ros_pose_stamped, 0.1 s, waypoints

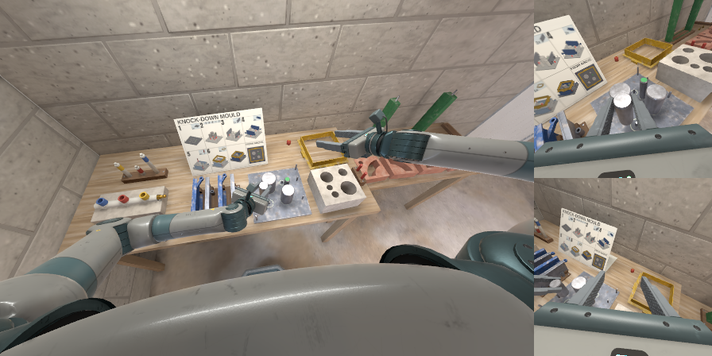R 563 -313 1138, 74 35 -57, 42 -91 0, 84. L 506 -57 948, 69 -44 -57, -54 -84 1, 41. Base. Head -9 57. Camera 124 -13 1617, 53 -8 -84, -15 -99 0
right_pose: {position: {x: 0.5630, y: -0.3135, z: 1.1379}, orientation: {x: -0.866, y: -0.192, z: -0.450, w: 0.100}}
right_gripper: {position: 0.0836}
left_pose: {position: {x: 0.5062, y: -0.0574, z: 0.9475}, orientation: {x: 0.851, y: -0.247, z: 0.444, w: 0.132}}
left_gripper: {position: 0.0405}
base: {forward: 0.0000, left: 0.0000, turn_left: 0.000}
head: {pan: -0.152, tilt: 0.998}

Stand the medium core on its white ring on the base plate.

right_pose: {position: {x: 0.5626, y: -0.3129, z: 1.1383}, orientation: {x: -0.866, y: -0.192, z: -0.450, w: 0.100}}
left_pose: {position: {x: 0.4909, y: -0.0776, z: 0.9289}, orientation: {x: 0.845, y: -0.269, z: 0.440, w: 0.141}}
left_gripper: {position: 0.0305}
base: {forward: 0.0003, left: 0.0004, turn_left: 0.001}
head: {pan: -0.150, tilt: 0.997}
